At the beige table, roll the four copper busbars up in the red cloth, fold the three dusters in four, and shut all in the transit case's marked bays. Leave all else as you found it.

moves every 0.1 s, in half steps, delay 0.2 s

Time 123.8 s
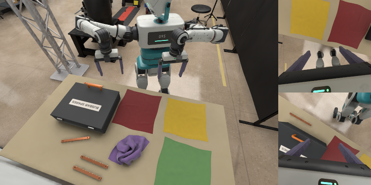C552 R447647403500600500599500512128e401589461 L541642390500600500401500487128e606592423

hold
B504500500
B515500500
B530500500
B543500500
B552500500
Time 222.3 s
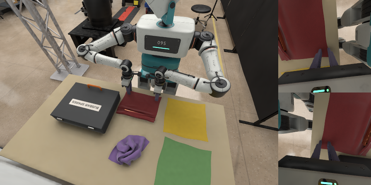C552 R473693399500600500473500404025e403620427 L525693383500600500527500596025e591619348

R499504494500500500493 L500506493500500500495
R499504494 L500504493
R497504493500500500494 L498506492500498500493
R497504493500500500494
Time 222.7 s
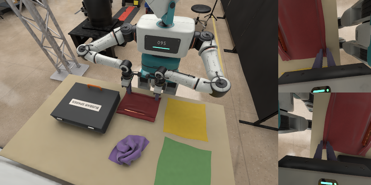C552 R473693399500600500473500404015e403620427 L525693383500600500527500596015e591619348

R499504494500500500495 L499506494498500499495
hold
L501506496
hold
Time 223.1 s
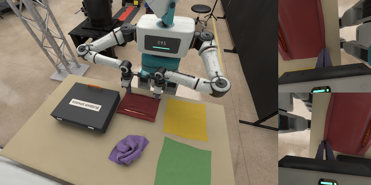C552 R472693398500600500474500404008e403620427 L525693382500600500527500596002e591619348

hold
R498506499
hold
L501508498
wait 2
R499500497 L501504496
R498494496 L501498496
R499482494 L499486494
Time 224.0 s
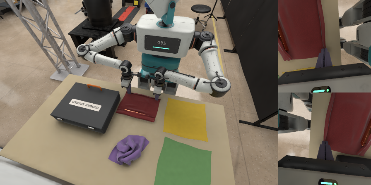C552 R472693397500600500474500404002e403620427 L525693382500600500527500596002e591618348

R497470493 L499472494
R498460492 L500460493
R498454489 L498454489
R496452488 L497452486
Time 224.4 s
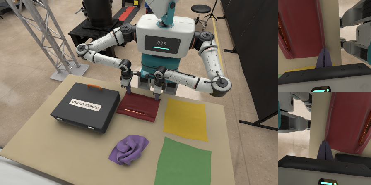C552 R472690396500600500473500404002e403618426 L525690381500600500527500596002e591617347

R495450485 L495452485
R494450480500502500500 L493452481
R494454477 L494454477
R491456473 L493456474
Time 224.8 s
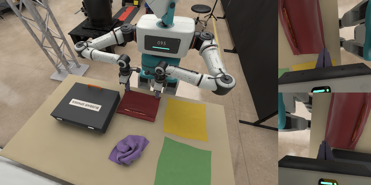C552 R471680394500600500473500404002e403613425 L524681379500600500527500596002e592611346

R491458470 L494458470
R491460466 L491460466
R491464463 L490464465
R487466461 L489468462500500500500
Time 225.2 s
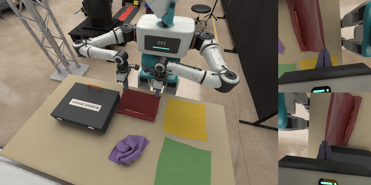C552 R469669388500600500473500404002e403609422 L522669372500600500527500596002e592605346

R487468458e508480484 L489470459
R488472456e509480482 L488474456
R487478454 L488478456
R487484454 L487482454
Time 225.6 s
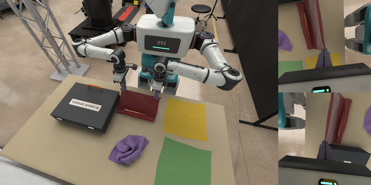C552 R467661379500600500473500404002e404605419 L520662364500600501527499596002e592601346

R487484451 L487484451
R485488450 L488488449
R485492450 L486492448
R486496448 L485496450
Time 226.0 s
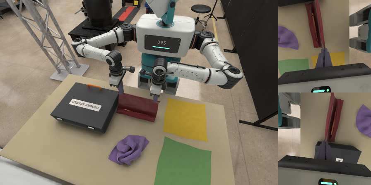C552 R464656368500600500473501404002e407603415 L517657354500600501527499596002e591599346

R485500447 L485500450
R485504450 L488504449
R485510450 L487510451e483498501
R485514450 L487514451e483500501
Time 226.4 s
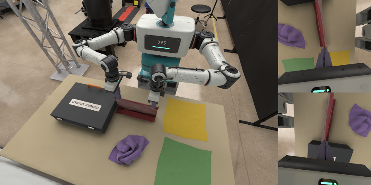C552 R461655357500600501473501404002e410603410 L514656342500600501527499596002e588598346

R487516451 L487516451e480500501
R487522454e516502479 L489522455e478504500
R486528455 L488526456e480514501
R488530456 L489530459
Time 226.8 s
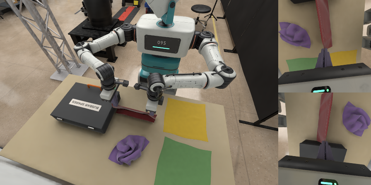C552 R458658346501600501473501404002e413604405 L510659331500600501527499596002e584598346

R489536462 L489534462
R490538465 L490538465
R490540467 L492540468
R493544471 L493542471
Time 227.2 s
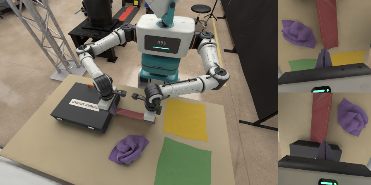C552 R455665336500600501473501404002e417606401 L508666322500600501527499596002e578602347

R494546477 L493546474
R494546480 L496546481
R494546484 L495544485
R496540488 L498540489
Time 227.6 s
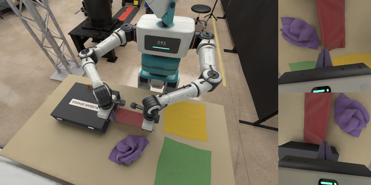C552 R453673331500600501473501404002e421610398 L506674316500600501527499596002e574607348

R497534493 L497534493
R499524497 L498522496
R499514497 L499514497
hold
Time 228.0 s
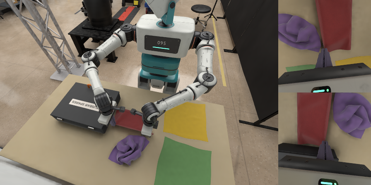C552 R452684327500600500473501404002e423613396 L505684313500600500527500596002e571611349

hold
hold
hold
R500500500
hold
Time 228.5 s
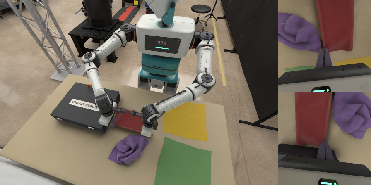C552 R452685327500600500473500404002e423614396 L505686313500600500527500596002e571612349

hold
R500502500 L500502500
R500506500 L500506500
R500510500 L502510501
R499512502 L501512503
R501516503 L501516503
R501518503 L501518503
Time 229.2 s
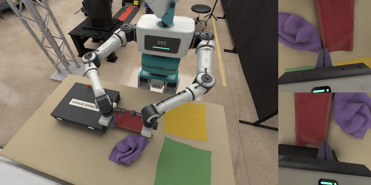C552 R452687327500600500473500404002e423615396 L505687313500600500527500596002e571613349

R501516503 L501516503e500500500
R501514506 L502512504
R501510506 L501506506
R501506503 L501506503
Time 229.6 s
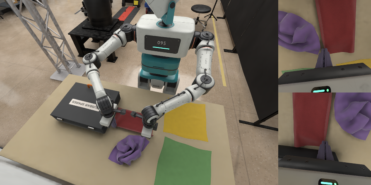C552 R452690328500600500473500404002e423616397 L505691314500600500527500596002e571614349

hold
hold
hold
R500500500500500500518 L500500500500500500518
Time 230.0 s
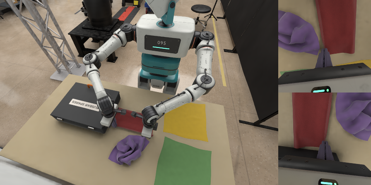C552 R452692328500600500473500404002e423617397 L506692314500600500527500596002e571614349

hold
hold
hold
hold
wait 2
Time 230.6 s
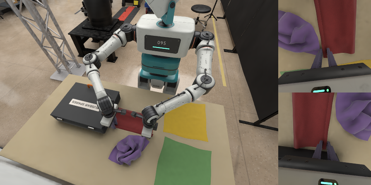C552 R452692328500600500473500404020e423617397 L506692314500600500527500596020e571614349

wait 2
R500492500 L500494500
R500484500500500500504 L500486500500500500503
R500476500 L503476499
R502470501500500500513 L506470499500500500504
R512468508 L519466500
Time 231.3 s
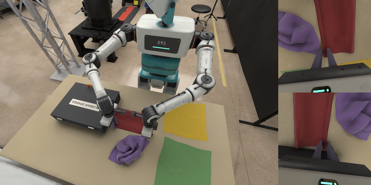C552 R452690328500600500473500404020e423616397 L506690314500600500527500596020e572614349

R526470515500500500522 L532466502500500500505
R543474526 L550470504
R557478533502500501509 L561476506
R561486535 L561482506
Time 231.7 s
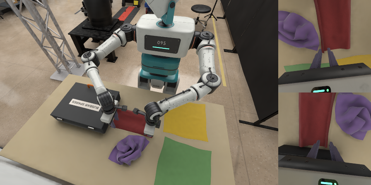C552 R455683330500600500473500404043e422614397 L509683314500600500527500596025e577610347

R559494534500500500507 L555490507
R555500533 L548496507e548492500
R552502534501500498505 L542500509
R552506534 L539500509
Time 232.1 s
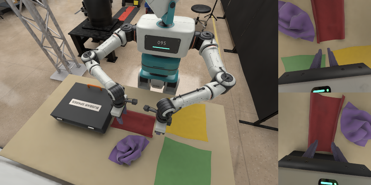C552 R468680337499600499473499404059e422613397 L522679316500600499527501596025e591609346

R549510532501500498503 L535502509
R540512526 L528500509
R535510520 L521500509
R525508514 L514500504
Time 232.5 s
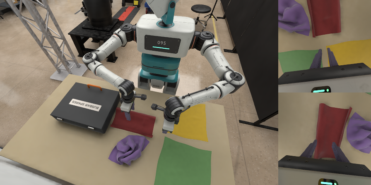C552 R480681345500600500472500404067e424615395 L531679317500600500527500596025e601608347

R513506509 L508500503
R504504505
L500500500
R500500500
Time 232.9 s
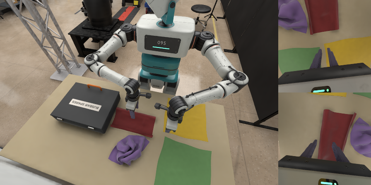C552 R485683348500600500473500404067e426616394 L535679318500600500527500596025e604608347

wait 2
R500502500
R500504500
R500508500
R502510501
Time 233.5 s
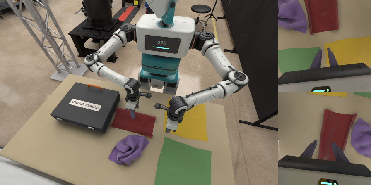C552 R485683348500600500473500404067e426616394 L535679318500600500527500596025e604608347

R502510501
R500510500
R500512500
R500512500502498501500
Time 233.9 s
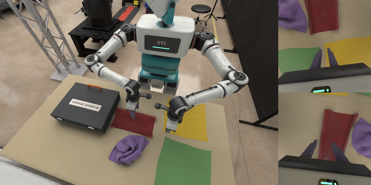C552 R486685348500600500473500404067e426617394 L535679318500600500527500596025e604608347

R500510500
R500510500
R500512500
R502512501
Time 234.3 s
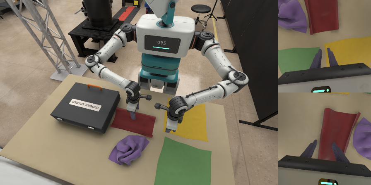C552 R485688348500600501473501404067e427618394 L535679318500600500527500596025e604608347

R502512501
R500510500
R500510500
R500510500
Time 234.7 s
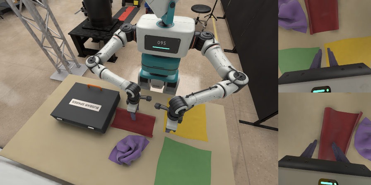C552 R486690348500600501473501404067e427620394 L535679318500600500527500596025e604608347

R500510500
hold
R499502502
hold
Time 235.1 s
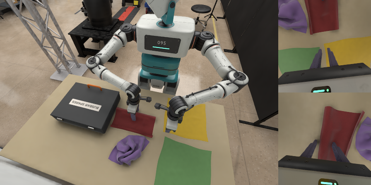C552 R486692348500600501473501404067e427621395 L535679318500600500527500596025e604608347

hold
hold
hold
R500500500500500500493
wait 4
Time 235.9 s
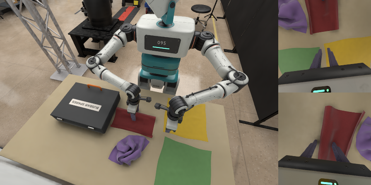C552 R486693349500600501473501404067e427621395 L535679318500600500527500596025e604608347

hold
R500500500500500500495
hold
R500500500500500500495
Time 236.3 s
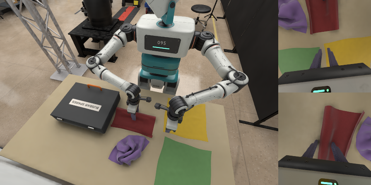C552 R486693349500600501473501404055e427621395 L535679318500600500527500596025e604608347

hold
R500500500500500500494
hold
R500500500500500500494
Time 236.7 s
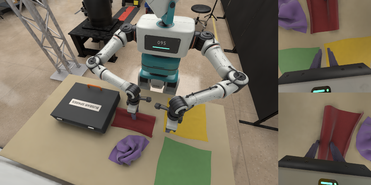C552 R486693349500600501473501404050e427621395 L535679318500600500527500596025e604608347

hold
hold
hold
R500500500500500500495
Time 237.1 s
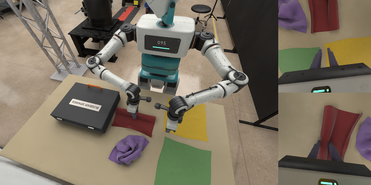C552 R486693349500600501473501404038e427621395 L535679318500600500527500596025e604608347

hold
hold
hold
R500502500499500502492
hold
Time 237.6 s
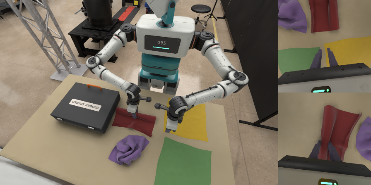C552 R486693349500600501473501404034e427621395 L535679318500600500527500596025e604608347

R500502500
hold
R500502500501500498492
hold
hold
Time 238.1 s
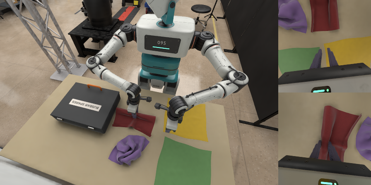C552 R486693349499600500473500404031e427620395 L535679318500600500527500596025e604608347

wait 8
R500500500
R500494500
R500488500
R502478501
R502468501
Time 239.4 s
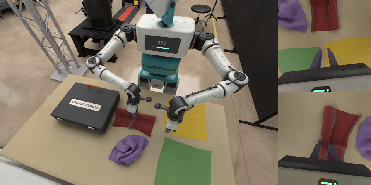C552 R486693349500600501473501404030e427620395 L535679318500600500527500596025e604608347

R503464502
R504458505
R503458509
R502460511
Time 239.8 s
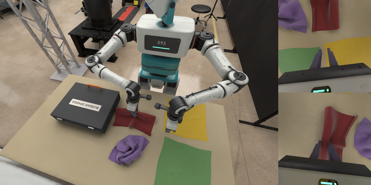C552 R486688349500600501473501404030e426618395 L535679318500600500527500596025e604608347

R503464514
R504464512
R504464512
R503464514
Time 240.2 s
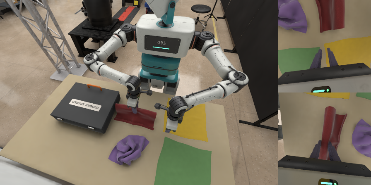C552 R486680351500600501473501404030e425615395 L535679318500600500527500596025e604608347

R503466514
R503464514
R506464513
R506466513
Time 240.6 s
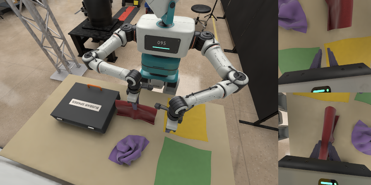C552 R487673354500600501473501404030e424612395 L535679318500600500527500596025e604608347

R503468514
R502472511
R502476508
R501482506
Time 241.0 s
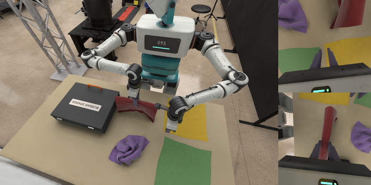C552 R488666357500600501473501404030e424609395 L535679318500600500527500596025e604608347

R502488504
hold
R502494501
hold
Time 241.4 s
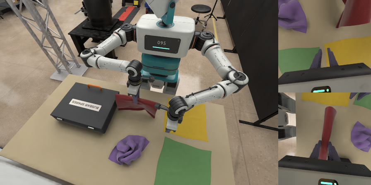C552 R488663359500600501473501404030e424607395 L535679318500600500527500596025e604608347

hold
hold
hold
hold
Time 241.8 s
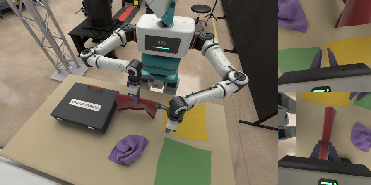C552 R489662359500600501473501404030e424607394 L535679318500600500527500596025e604608347

hold
hold
hold
hold
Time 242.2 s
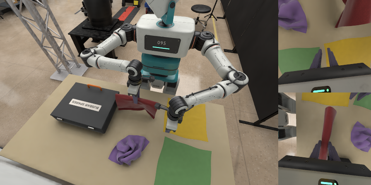C552 R489662359500600501473501404030e424607394 L535679318500600500527500596025e604608347

hold
R501498503
R502498508
R503502514
R505504518
R506510520
R506514520
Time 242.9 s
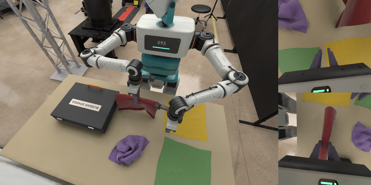C552 R489663360500600501473501404030e423608395 L535679318500600500527500596025e604608347

R503516517
R502518508
R501524503
R502526501
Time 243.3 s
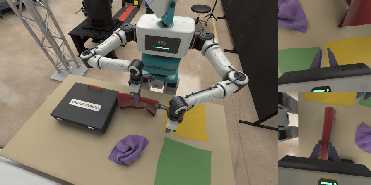C552 R490667364500600501473500404030e423610396 L535679318500600500527500596025e604608347

R502524501
R500522500
R497516493
R496512488
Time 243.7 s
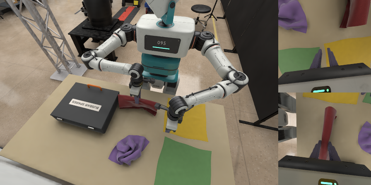C552 R490673365500600501473501404030e423613396 L535679318500600500527500596025e604608347

R494508480
R494506472
R492506468
R490506467
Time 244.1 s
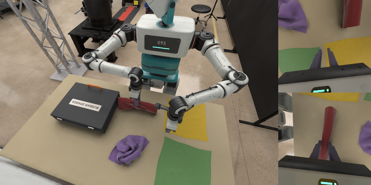C552 R489677362500600501473501404030e423615396 L535679318500600500527500596025e604608347

R492506468
R493506471
R493508474
R495508475
